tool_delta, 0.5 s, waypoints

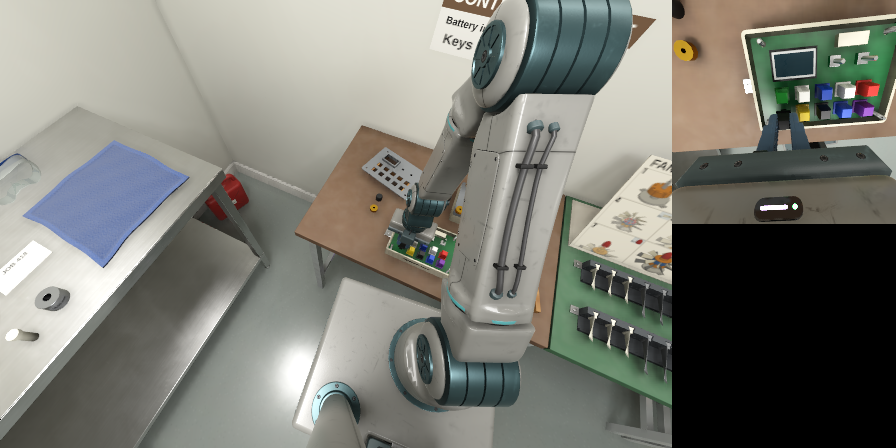R 198 720 327, 0 100 0, 90 0 -44, 15. Base. Camera 785, 0 88 47, 100 0 0

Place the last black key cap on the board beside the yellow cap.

R499500510500500500496 B500500500
